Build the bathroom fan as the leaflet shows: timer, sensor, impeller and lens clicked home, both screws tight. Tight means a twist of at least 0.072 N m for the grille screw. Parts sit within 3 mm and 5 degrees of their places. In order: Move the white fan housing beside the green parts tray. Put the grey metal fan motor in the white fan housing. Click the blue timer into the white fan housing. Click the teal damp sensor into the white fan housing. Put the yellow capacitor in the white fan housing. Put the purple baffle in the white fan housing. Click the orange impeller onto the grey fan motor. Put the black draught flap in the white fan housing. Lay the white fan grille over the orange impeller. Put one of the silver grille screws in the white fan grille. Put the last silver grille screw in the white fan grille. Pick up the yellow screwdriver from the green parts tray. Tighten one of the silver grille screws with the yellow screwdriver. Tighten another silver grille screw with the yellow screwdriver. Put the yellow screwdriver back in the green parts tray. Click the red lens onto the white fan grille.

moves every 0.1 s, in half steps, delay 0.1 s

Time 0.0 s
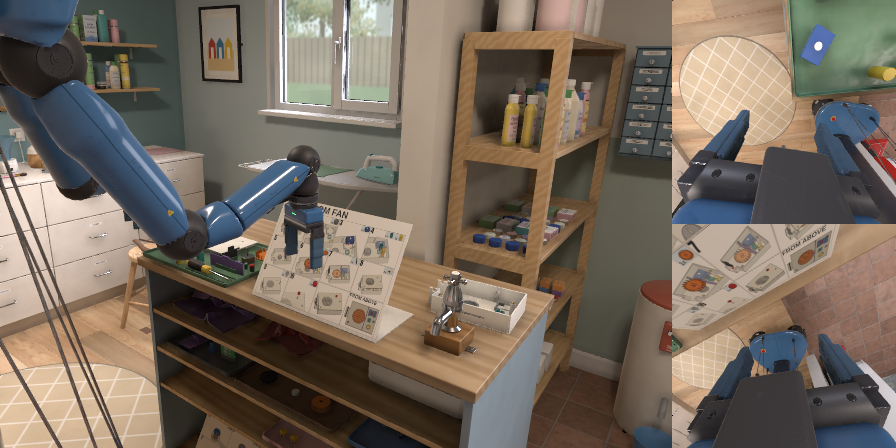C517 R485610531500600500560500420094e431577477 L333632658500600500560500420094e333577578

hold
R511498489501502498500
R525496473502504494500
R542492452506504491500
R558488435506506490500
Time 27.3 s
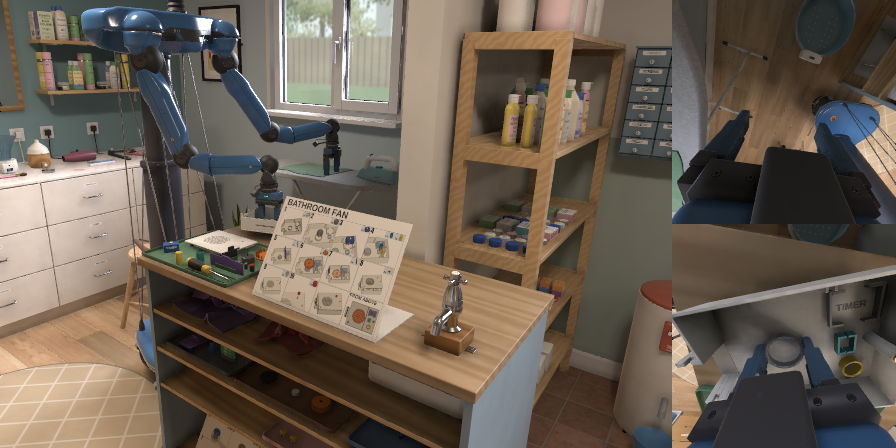C517 R439650722500600500595500469052e360586729 L496632882500600500453500412094e424577848

hold
hold
R501510503
R503524503
R503528503
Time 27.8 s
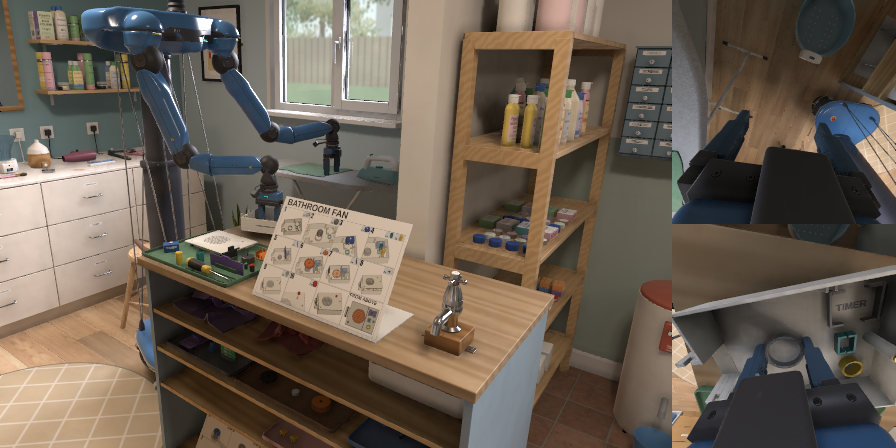C517 R439652722500600500595500469052e360586729 L496632882500600500453500412094e424577848

R501524503
R502518501
R500512500
R497506501
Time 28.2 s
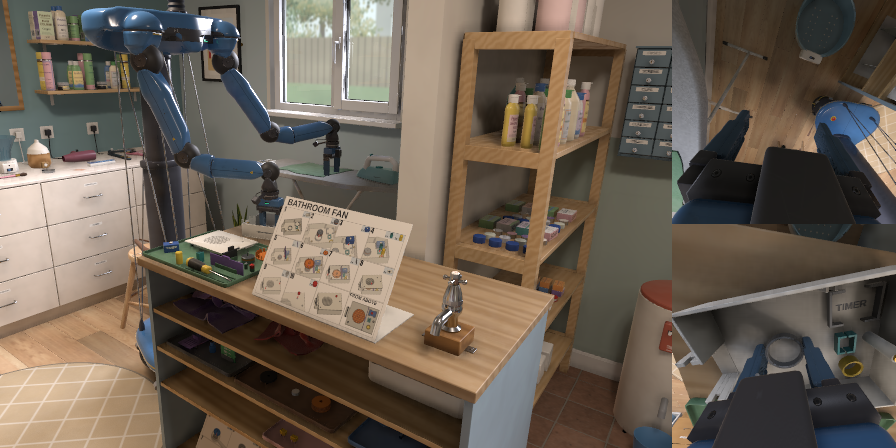C517 R440657722500600500595500469052e361585729 L496632882500600500453500412094e424577848

hold
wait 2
R500502500501500498516
hold
hold
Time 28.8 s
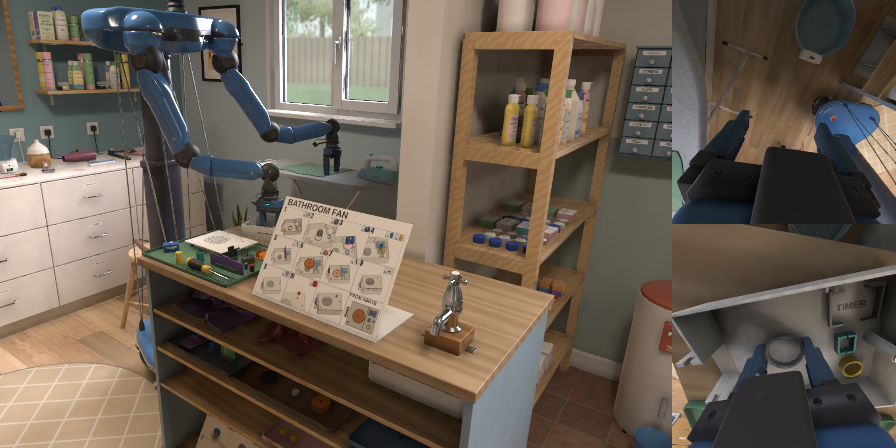C517 R440657723500600500595500469052e361585729 L496632882500600500453500412094e424577848

hold
hold
hold
R500496500
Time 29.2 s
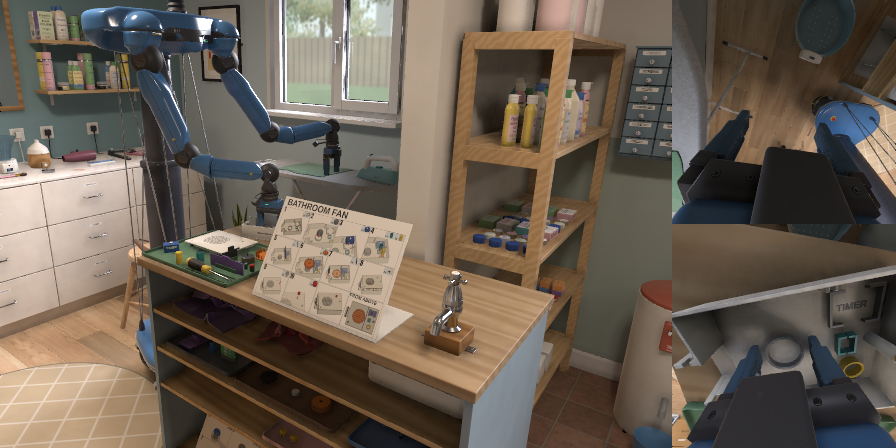C517 R440658723501600500595500469068e361585729 L496632882500600500453500412094e424577848

R498476499
R498452499
R498424499
R500410494499502502495
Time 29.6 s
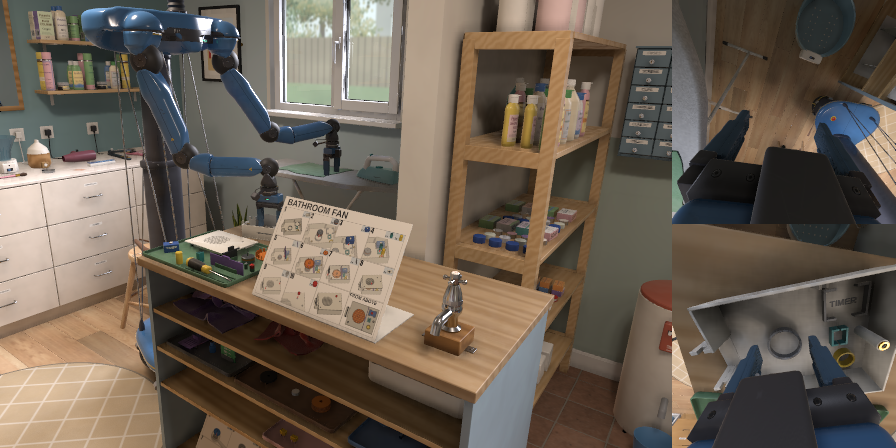C517 R440648722501600500595499469068e359586729 L496632882500600500453500412094e424577848

R497428464499514502500
R494458433500528500500
R491482415502534501500
R491496408500536500500
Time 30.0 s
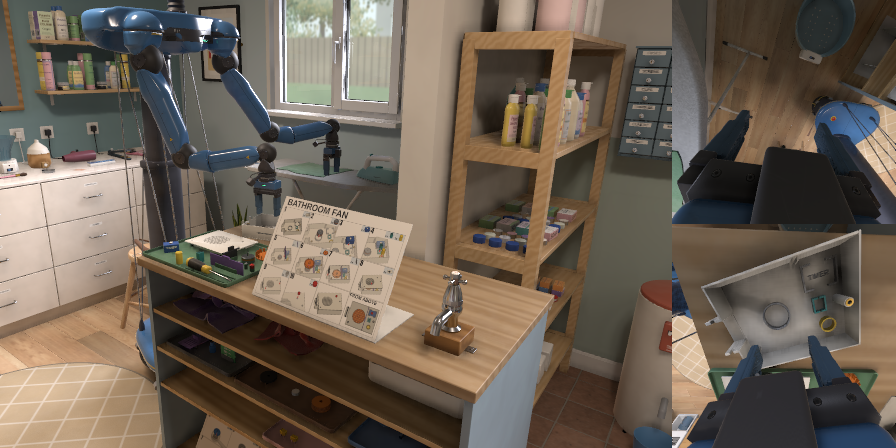C517 R438637710501600501588500453063e360586726 L496632882500600500453500412094e424577848

R489502408499538502500
R488502409499538502500
R490500410498536499500
R490500410498536499500
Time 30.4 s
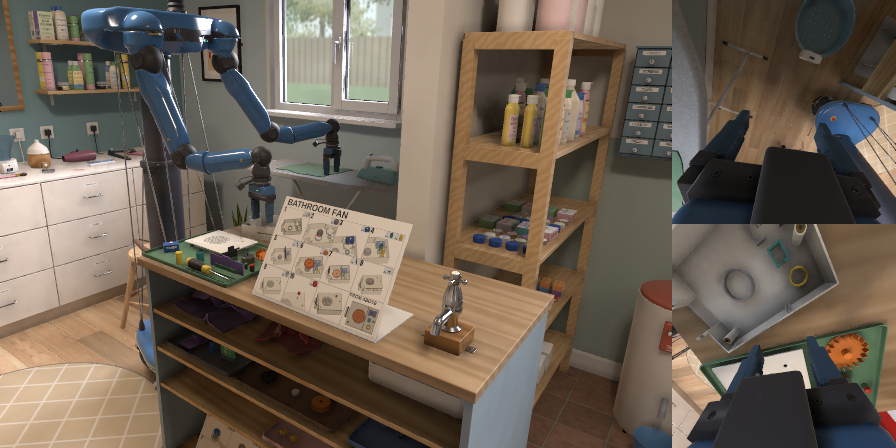C517 R436637690500600501571500430063e362584719 L496632882500600500453500412094e424577848

R490500410500538500500
R491500408500538500500
R491500408498536499500
R490500410498536499500
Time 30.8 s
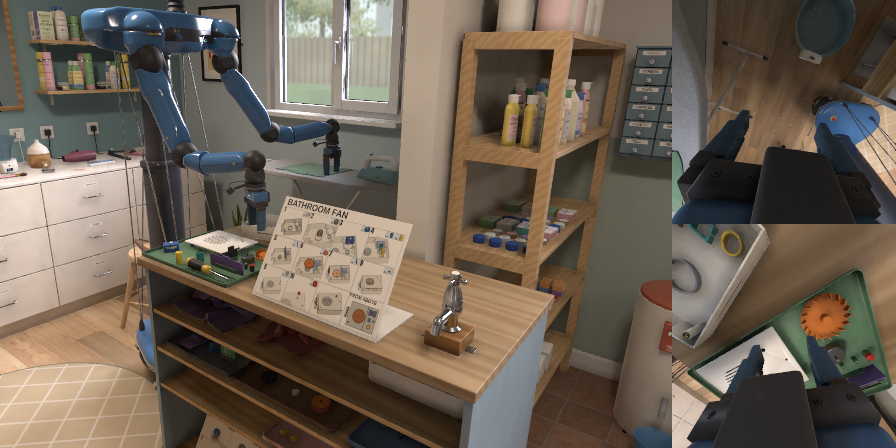C517 R434638670501600501549500413063e365581711 L496632882500600500453500412094e424577848

R490500410499536502500
R489500412499536502500
R490498421498532499500
R493502435498526499500
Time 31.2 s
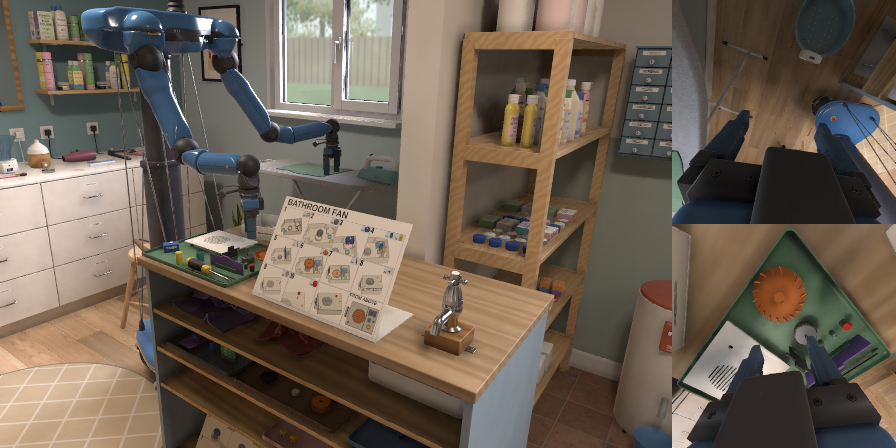C517 R431638651500600500524500403063e369576701 L496632882500600500453500412094e424577848

R496510460500518500500
R497518481500508500500
R498516493498502499500
R500508500
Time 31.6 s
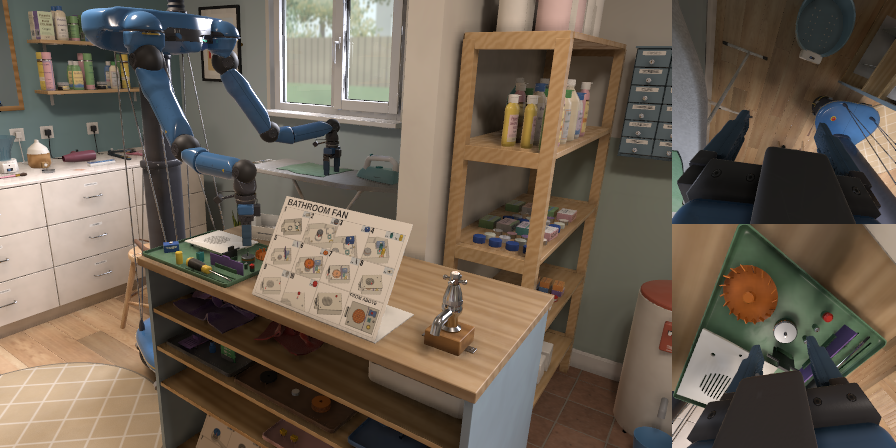C517 R431641645500600500515500401063e370573697 L496632882500600500453500412094e424577848

hold
R499502502
hold
hold
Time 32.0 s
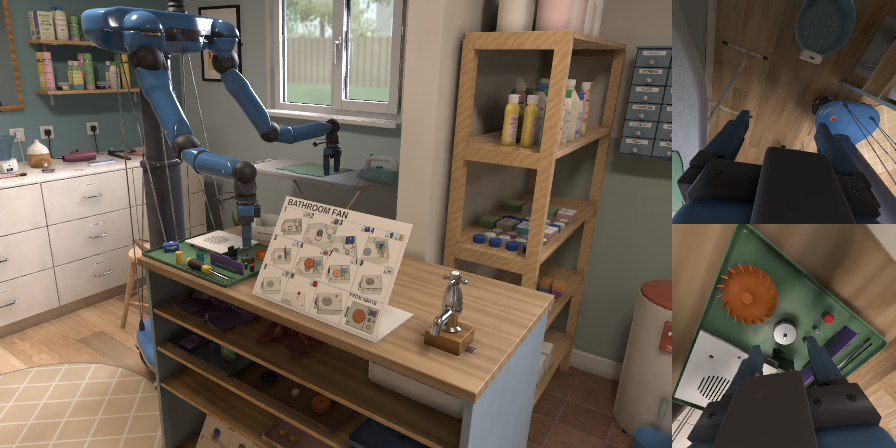C517 R431642645500600500515500401063e370573697 L496632882500600500453500412094e424577848

hold
hold
R501518498
R503538497
R503544497
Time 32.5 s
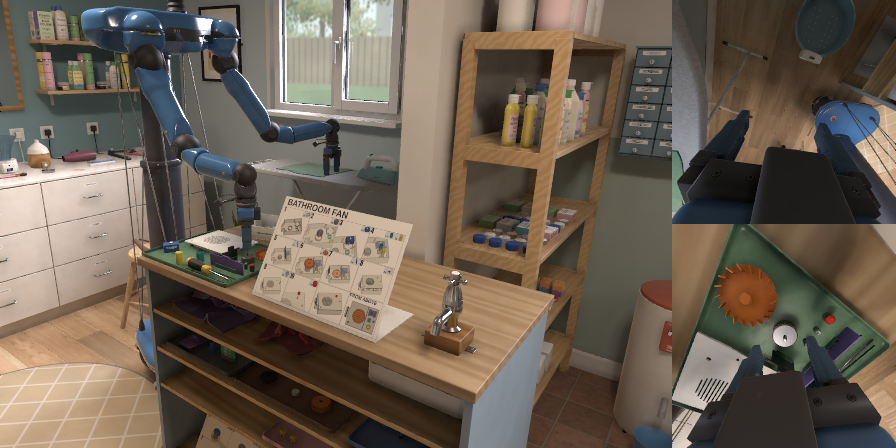C517 R431646645500600500515500401063e371572696 L496632882500600500453500412094e424577848

R503540499500500500500
R500536500
R500528500
R500514500
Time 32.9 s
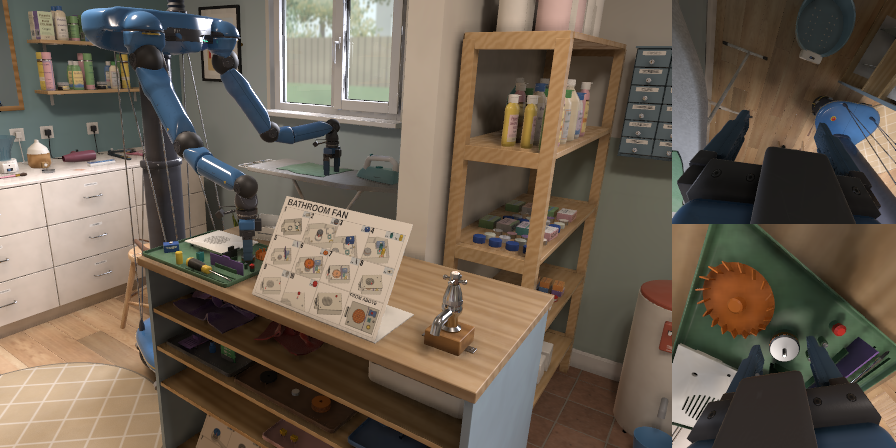C517 R431654644500600500515500401063e374569694 L496632882500600500453500412094e424577848

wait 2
R498500499500500500460
R498500499500500500460
R500500500500500500460
hold
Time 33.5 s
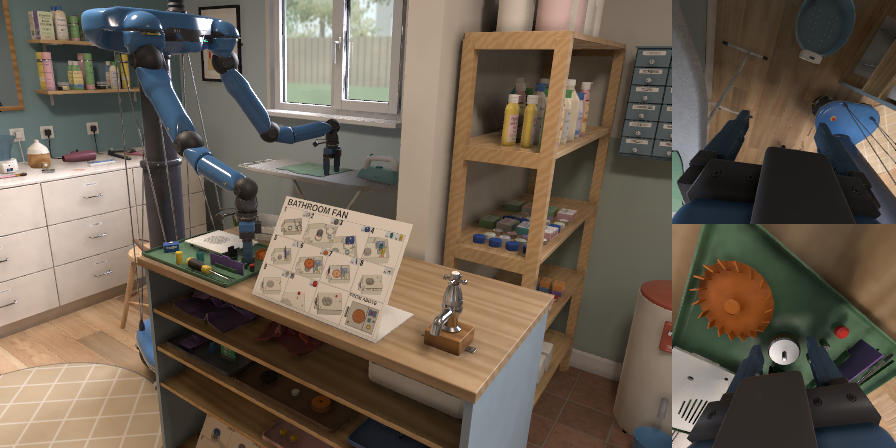C517 R431654644500600500515500401063e374569694 L496632882500600500453500412094e424577848

R500500500500500500460
R500498500500500500460
R500500500500500500490
R500500500500500500490
R500500500500500500490
hold
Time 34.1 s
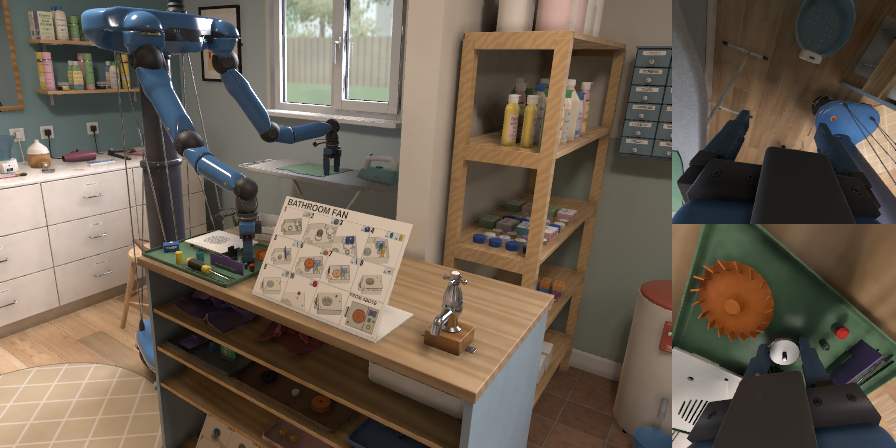C517 R431655644500600500515500401043e374569694 L496632882500600500453500412094e424577848

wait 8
R500476500
R501448503
R502426518
R504420540500502500500
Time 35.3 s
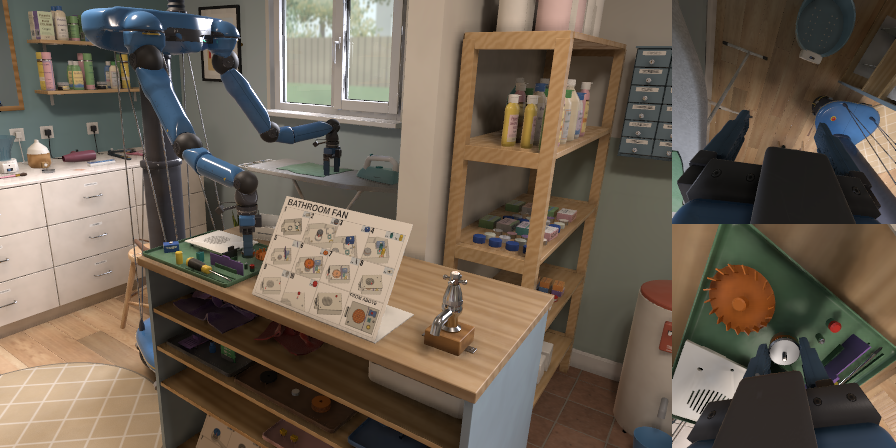C517 R432645646500600500515500401043e371573697 L496632881500600500453500412094e424577848

R506448573500506500500
R510482601502508501500
R511498614502510501500
R512500612500510500500
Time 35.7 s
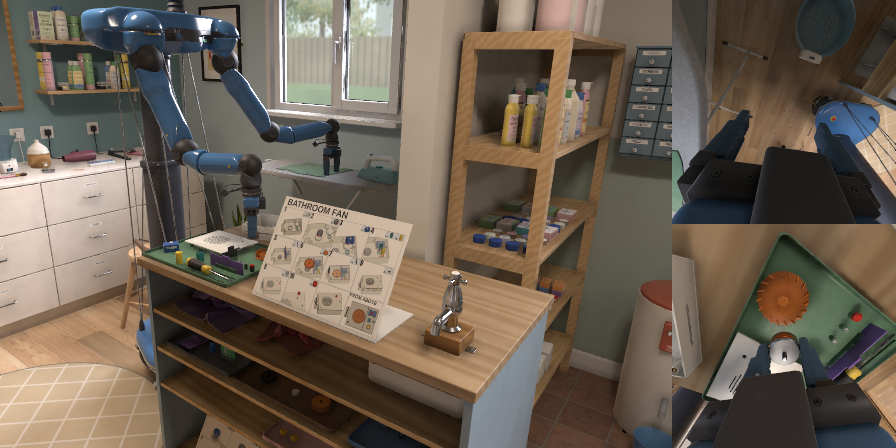C517 R434638665500600500510500400043e366580709 L496632882500600500453500411094e424577848

R510500611500508500500
R512500612502508501500
R509500613502508501500
R511498614502508501500
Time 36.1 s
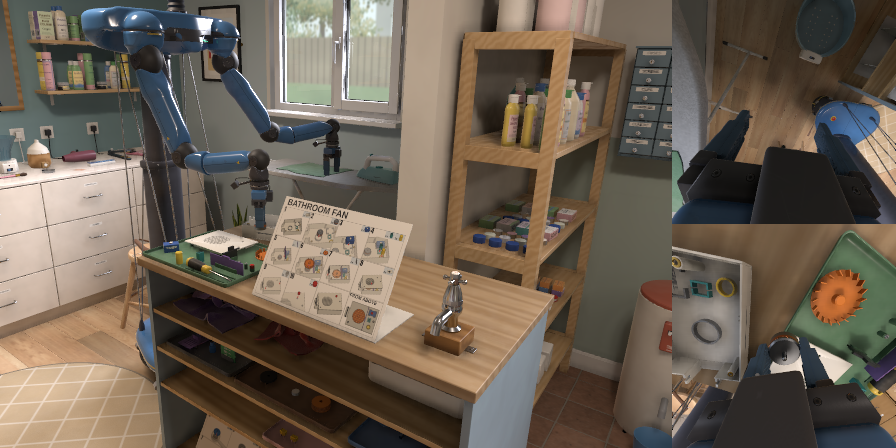C517 R436638690500600500503500400043e362584719 L496632882500600500453500412094e424577848

R512498612502508501500
R511500609500508500500
R510500601501508498500
R508500585503506499500
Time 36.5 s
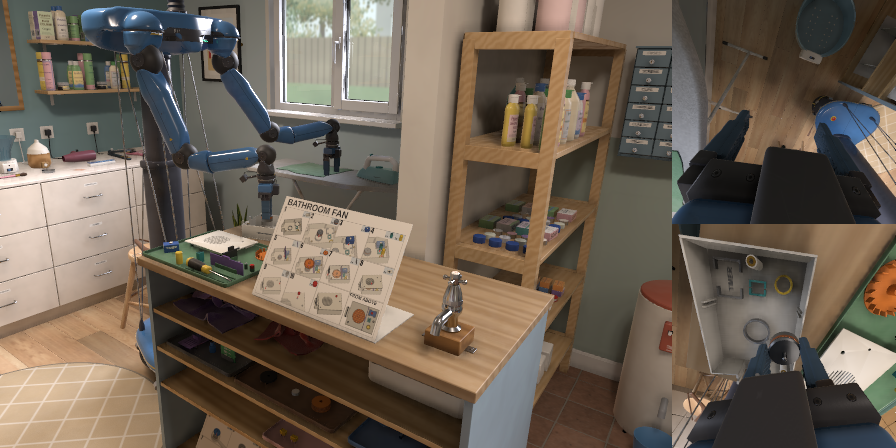C517 R439638714500600499497499400043e360585727 L496632882500600500453500412094e424577848

R504508555502504501500
R504514529
R503512510
R500506500
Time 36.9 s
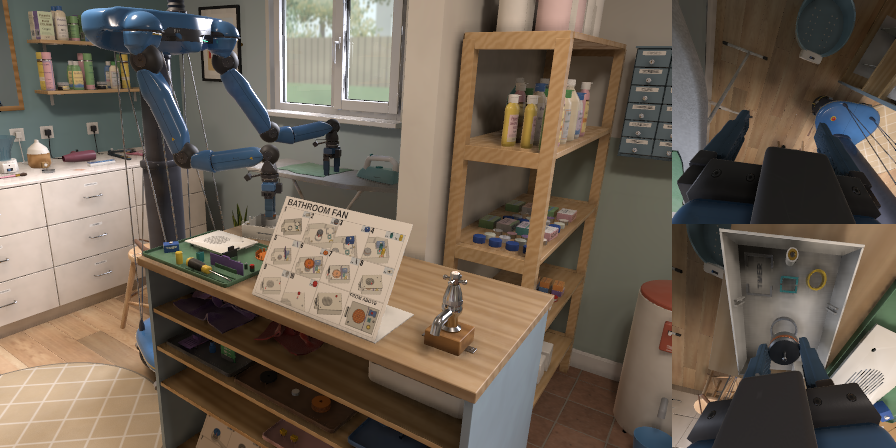C517 R440641722500600500495500400043e361585729 L496632882500600500453500412094e424577848

R500502500
R500500500
hold
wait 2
R498516499
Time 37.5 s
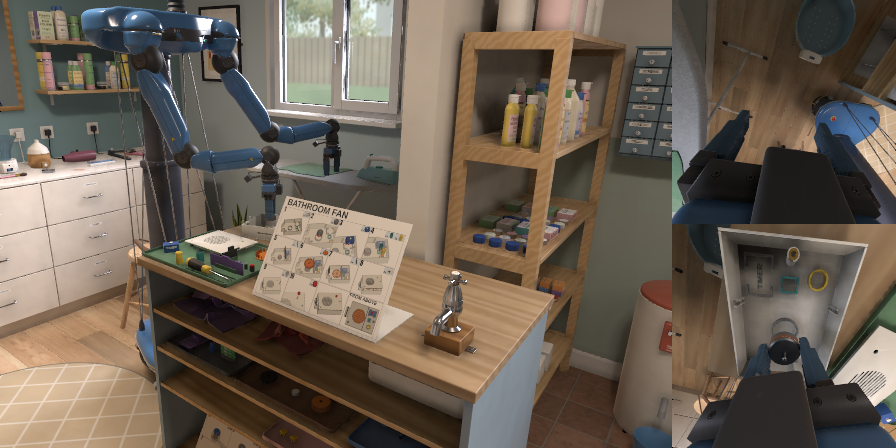C517 R440641722500600500495500400043e361585729 L496632882500600500453500412094e424577848

R498534499
R498544499
R498542499
R498532499
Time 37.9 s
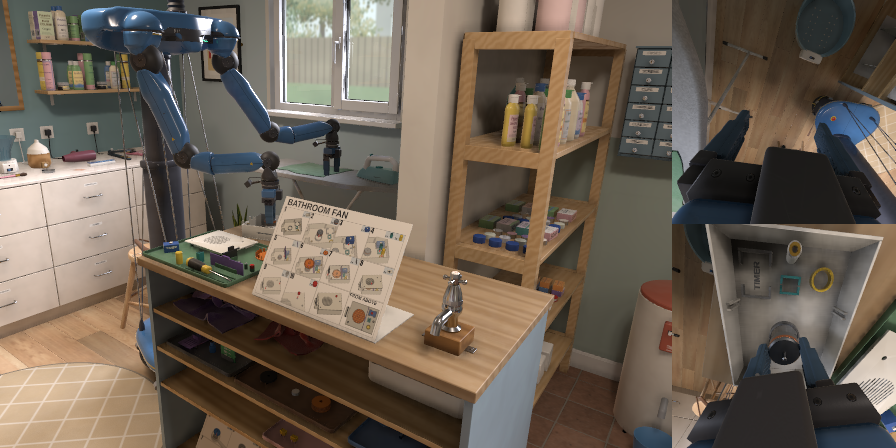C517 R440649722499600500495500400043e361585729 L496632882500600500453500412094e424577848

R500522500
R500518500
R500516500
R500508500
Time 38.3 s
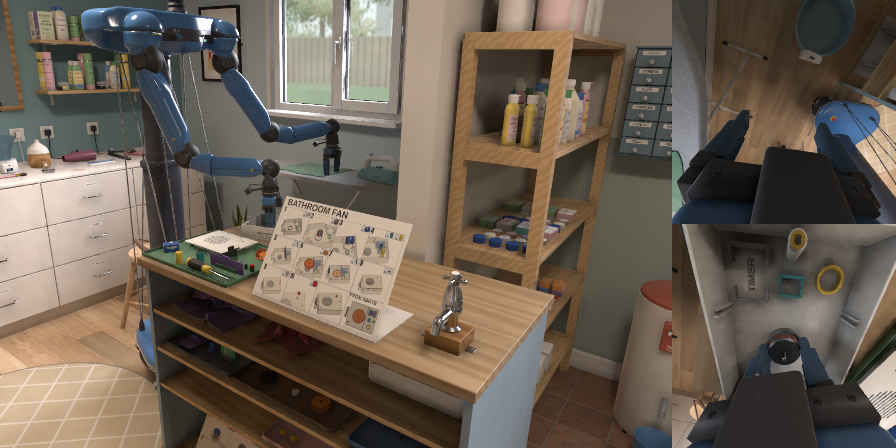C517 R440654722500600500495500400043e361585729 L496632882500600500453500412094e424577848

hold
hold
R497504501500500500513
hold
hold
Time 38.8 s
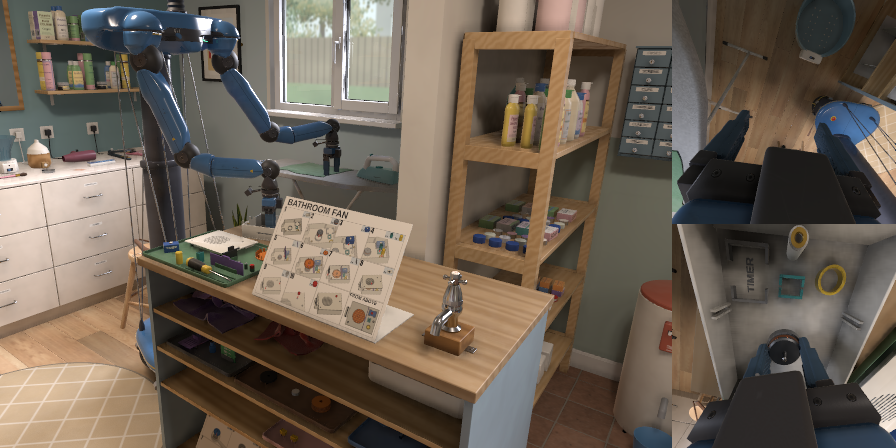C517 R440655722500600500495500400043e361585729 L496632882500600500453500412094e424577848

hold
R500500500
hold
R500494500
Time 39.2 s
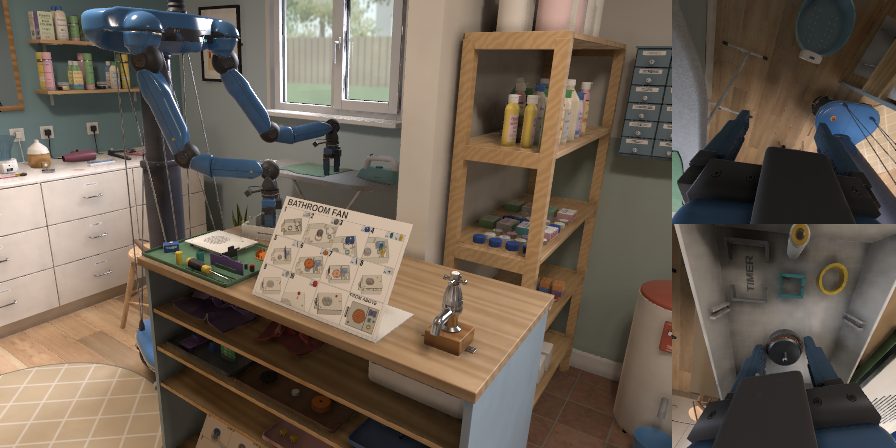C517 R440655722500600500495500400056e361585729 L496632882500600500453500412094e424577848

R500476500
R498452499
R493426495
R484414487500498500496
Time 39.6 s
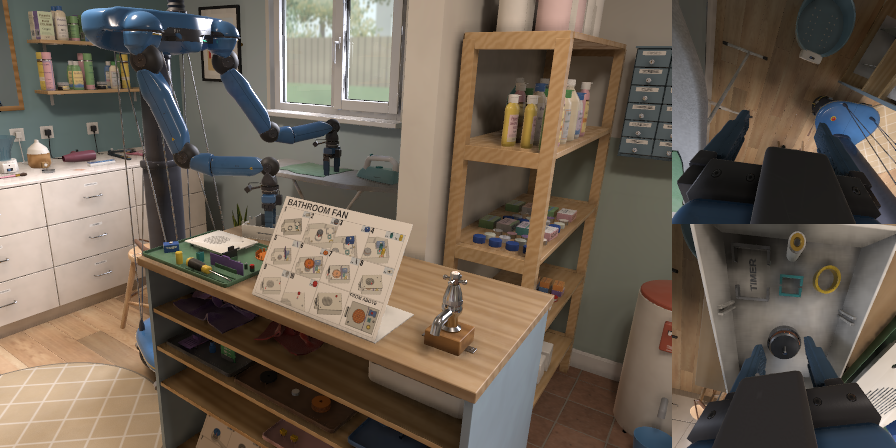C517 R440648722500600500495500400056e359586729 L496632882500600500453500412094e424577848

R455440467500494500500
R424476447500488500500
R408496438500486500500
R407502436499486502500
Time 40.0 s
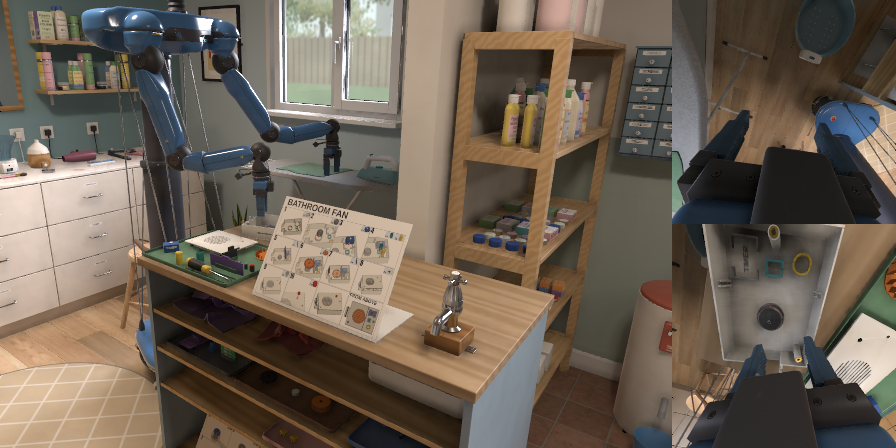C517 R428637714501600500501500400052e347589728 L496632882500600500453500412094e424577848

R409504436499486502500
R411502437499486502500
R409502436499486502500
R409502436499486502500
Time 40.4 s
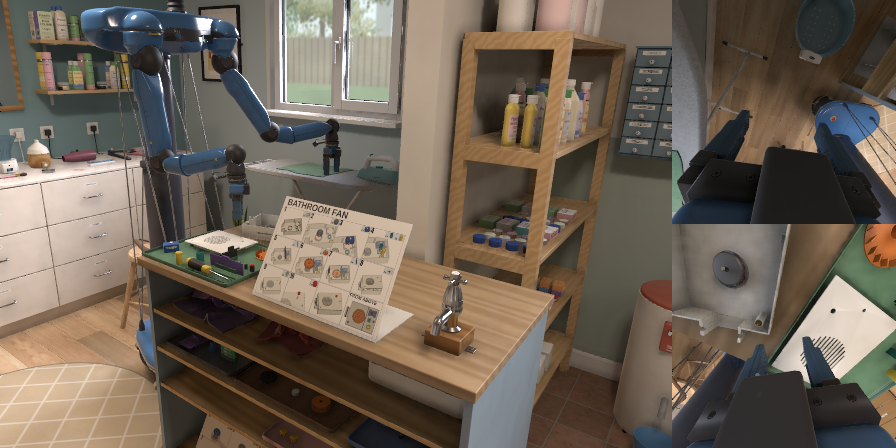C517 R408637700501600501512501401052e333591730 L496632882500600500453500412094e424577848

R409502436497486501500
R409502436498486499500
R409502436500486500500
R409502436499486502500
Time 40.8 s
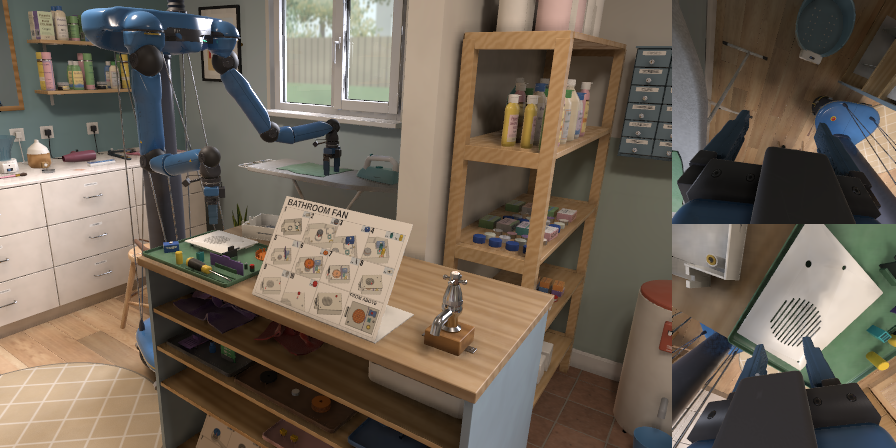C517 R388637686501600501522501403052e325591736 L496632882500600500453500412094e424577848

R409504436497486503500
R413504438497486501500
R421502443499488502500
R433504452499490502500
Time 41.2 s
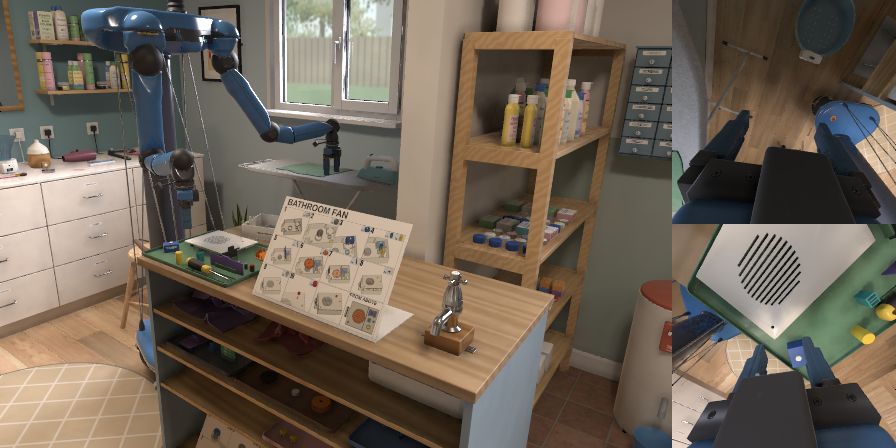C517 R369638673501600501532500405052e326591739 L496632882500600500453500412094e424577848

R457514468
R479520483
R491516494499498502500
R498510499
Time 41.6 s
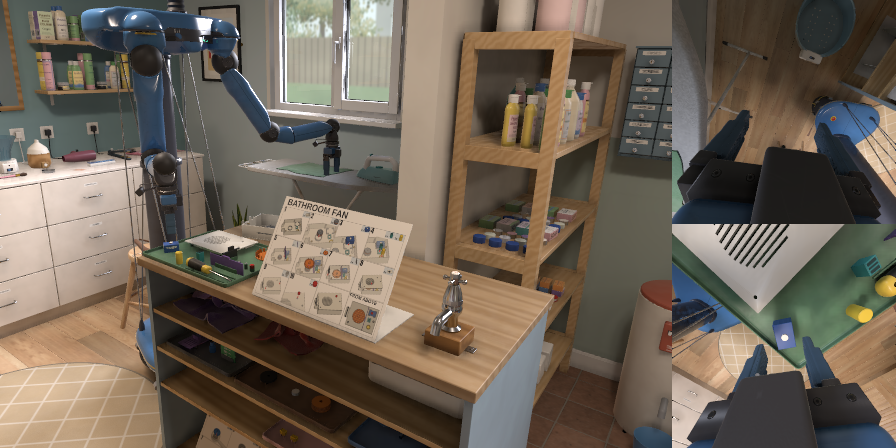C517 R361641667501600501536500407052e326591739 L496632882500600500453500412094e424577848

hold
hold
hold
R498516499
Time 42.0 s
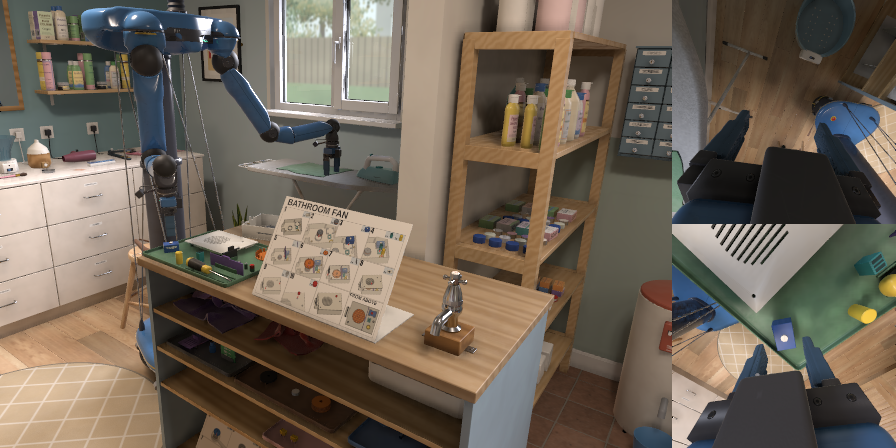C517 R361642667500600501536500407052e326591739 L496632882500600500453500412094e424577848

R498534499498498499500
R500538500
R500534500
R500530500
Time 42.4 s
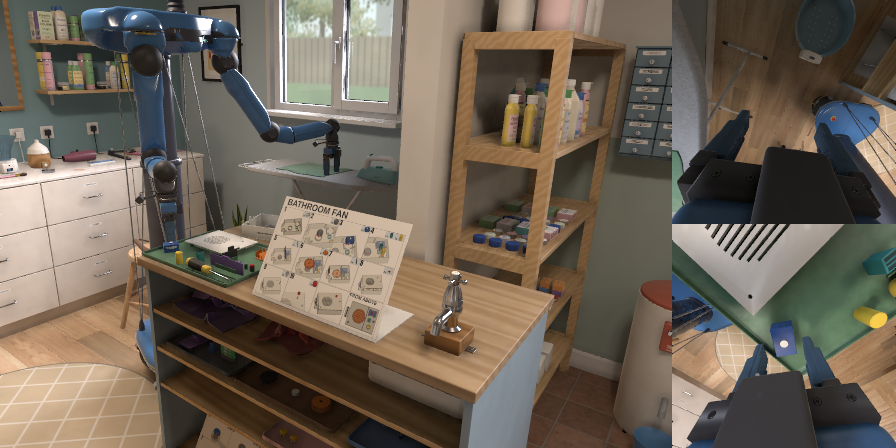C517 R361648667501600500537500407052e326591739 L496632882500600500453500412094e424577848

R499522502
R500512500
hold
hold
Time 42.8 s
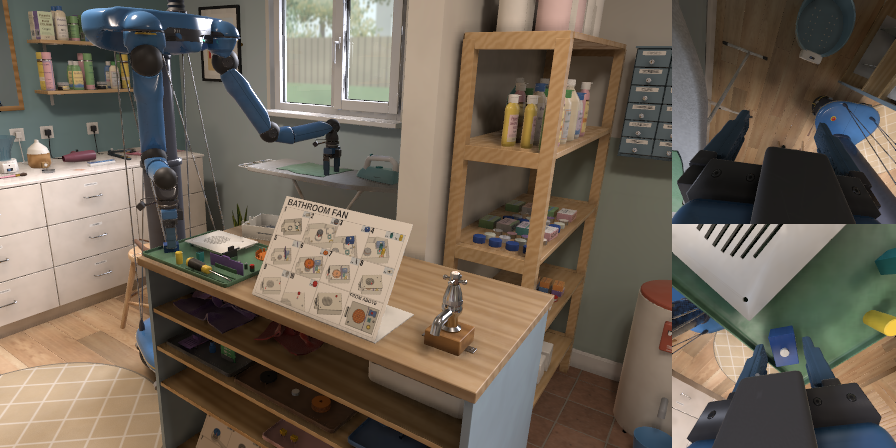C517 R361653667501600500537500407052e326591739 L496632882500600500453500412094e424577848

R500498500500500500460
R500500500500500500460
R500500500500500500460
hold
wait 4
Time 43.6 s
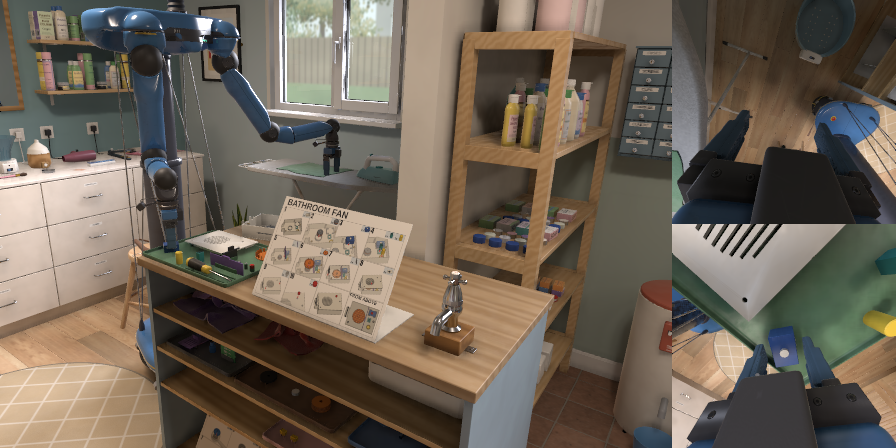C517 R361653667501600500537500407039e326591739 L496632882500600500453500412094e424577848

R500500500500500500461
hold
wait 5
R500476500
R501450503
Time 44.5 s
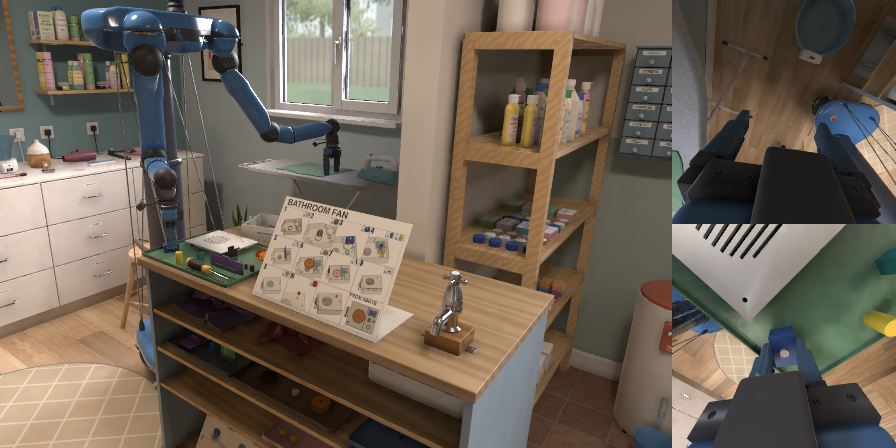C517 R361652667500600500537500407033e326591739 L496632882500600500453500412094e424577848

R510430508500502500500
R526424515502506501500
R557448531502510501500
R581480547500514500500
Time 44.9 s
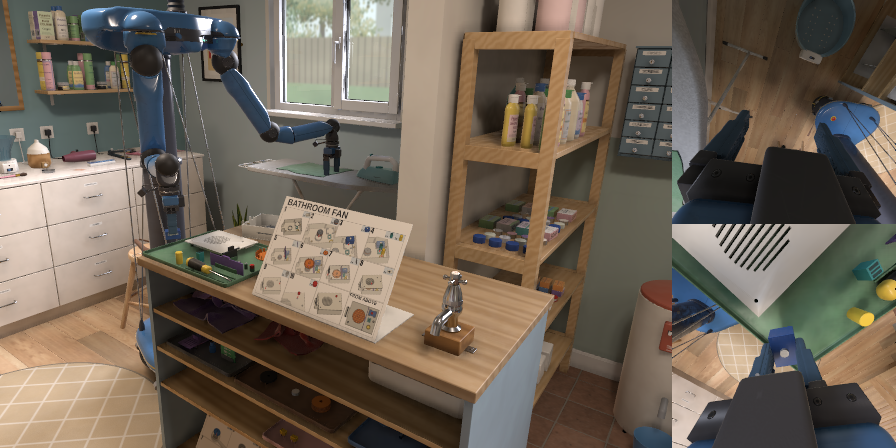C517 R365637669500600500534500406033e326591738 L496632882500600500453500412094e424577848

R591496553500518500500
R595500553503518499500
R595500553503518499500
R593500554501518498500
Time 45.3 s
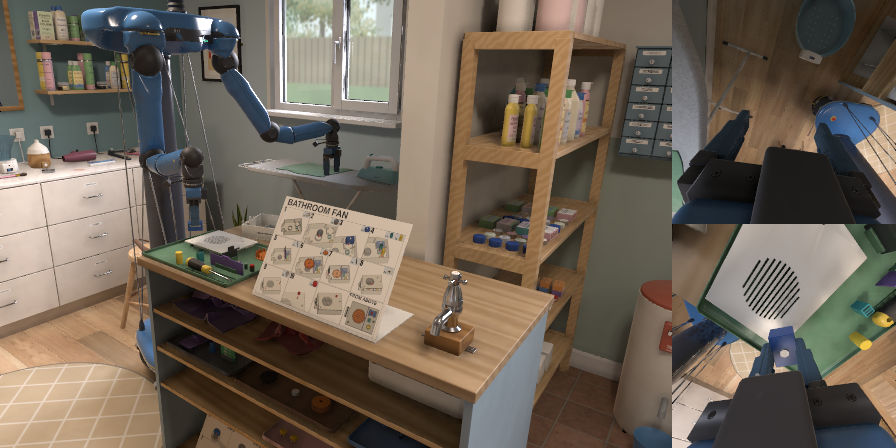C517 R385636681499600500522500402033e328591733 L496632882500600500453500412094e424577848

R593500554501518498500
R595500554501518498500
R595500554501518498500
R595500553501518498500
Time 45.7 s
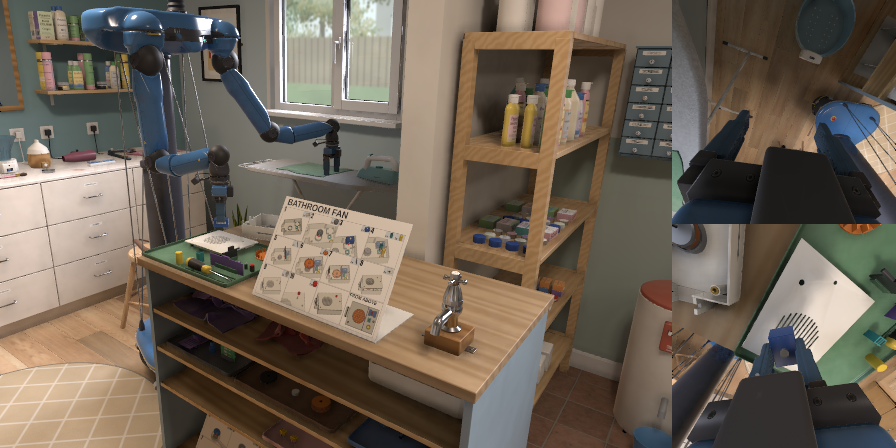C517 R405636692500600499508499400033e337591729 L496632882500600500453500412094e424577848

R595500553501520498500
R595500554503520499500
R593500554503518499500
R593500554501518498500
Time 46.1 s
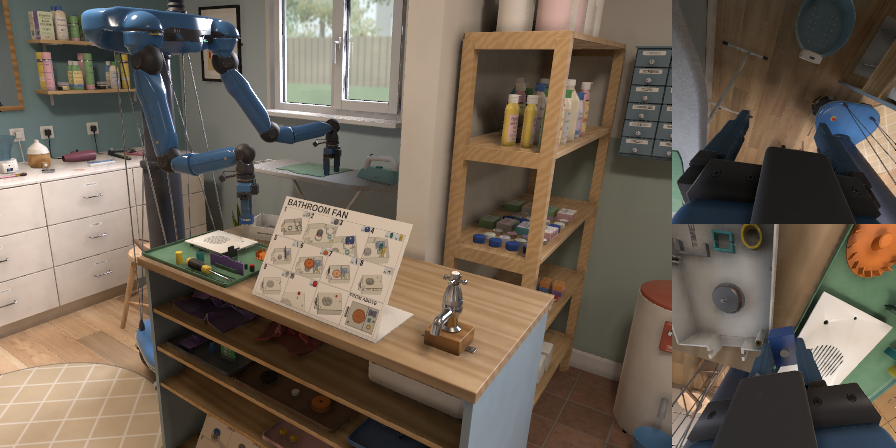C517 R426636704500600500494500400033e352588726 L496632882500600500453500412094e424577848

R595498554500518500500
R595498554500518500500
R594498552501518498500
R590498550501518498500
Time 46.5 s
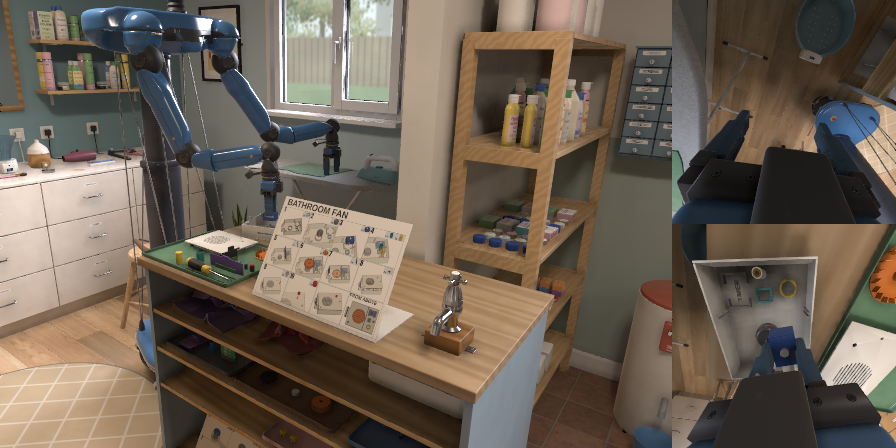C517 R446636716499600500480499402033e370581727 L496632882500600500453500412094e424577848

R581498547501516498500
R566500539501512498500
R544508526501508498500
R521514512
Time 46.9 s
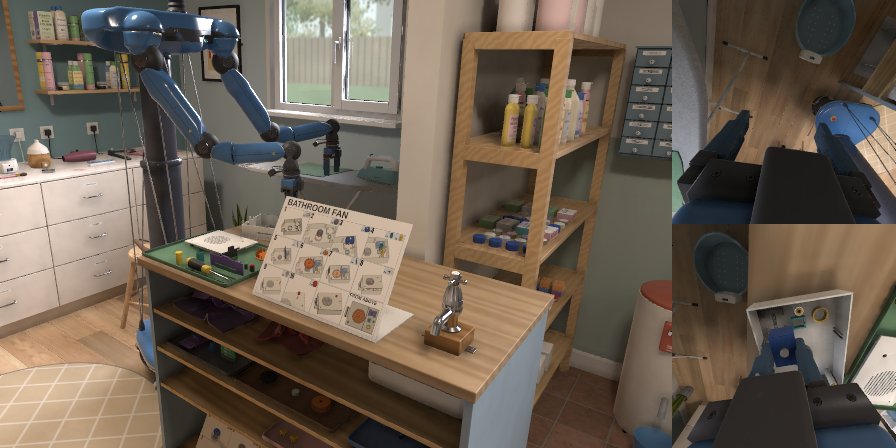C517 R463637725500600500470500405033e384573729 L496632882500600500453500412094e424577848

R507512505
R502506501
R500502500
hold
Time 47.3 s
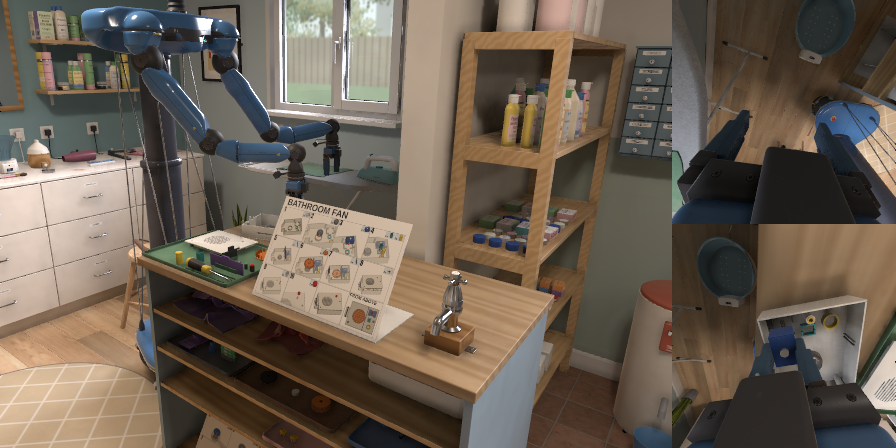C517 R464639726500600500469500405033e385572730 L496632882500600500453500412094e424577848

R500500500
hold
hold
hold
R500516500
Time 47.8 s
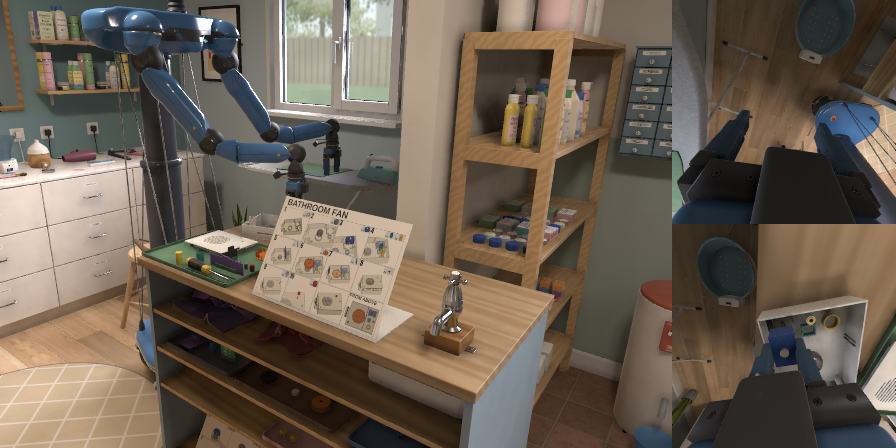C517 R464639726500600500469500405033e385572730 L496632882500600500453500412094e424577848

R500536500
R500544500
R500542500
R500532500
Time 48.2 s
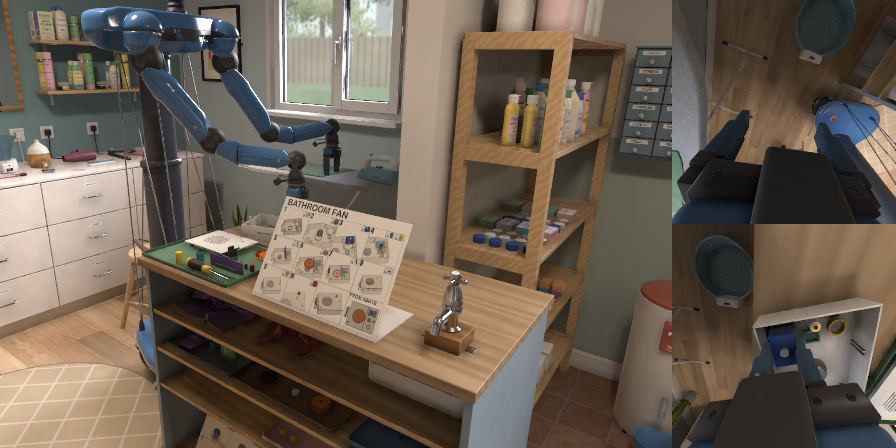C517 R465648726500600500469500405033e387571729 L496632882500600500453500412094e424577848

R500522500
R498518499
R498518499
R500510500
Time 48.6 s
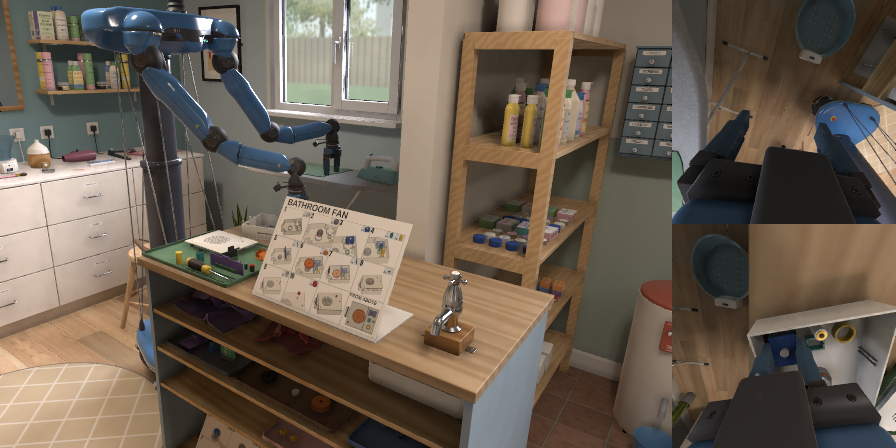C517 R465652726500600500469500405033e389569729 L496632882500600500453500412094e424577848

hold
hold
hold
R498514499
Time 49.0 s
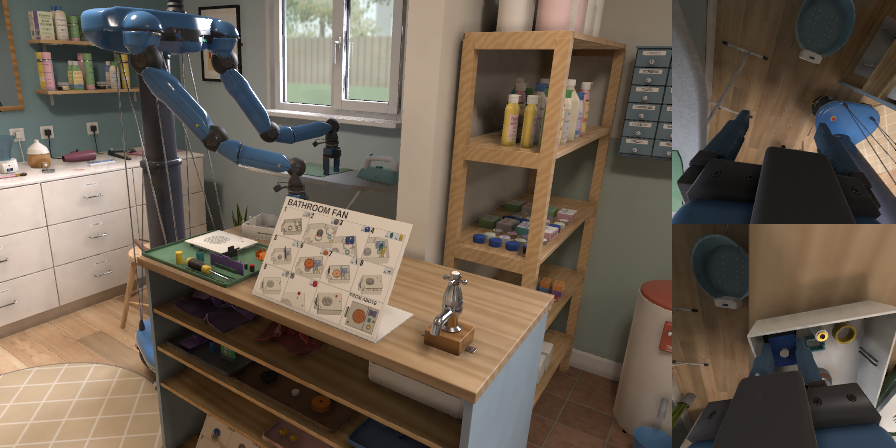C517 R465652726500600500469500405033e389569729 L496632882500600500453500412094e424577848

R498522499
R498528499
R501530498
R501532498
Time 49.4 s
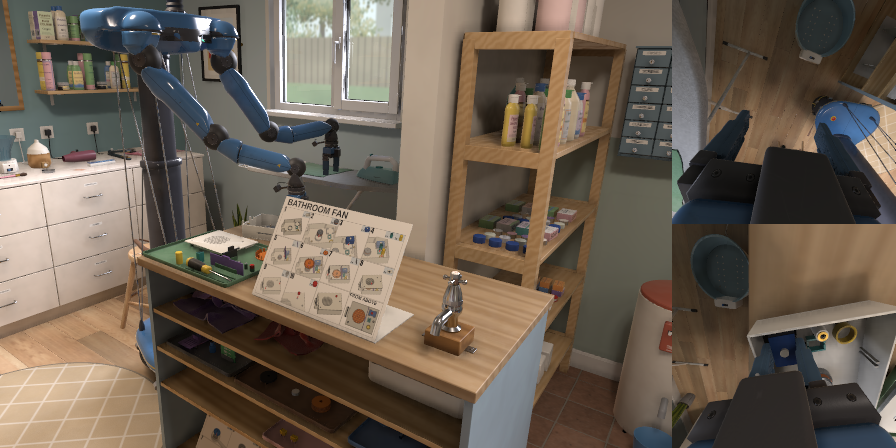C517 R465653726500600500469500405033e391567729 L495631882500600500453500412094e424577848

hold
R501522498
R499510497
R499502497
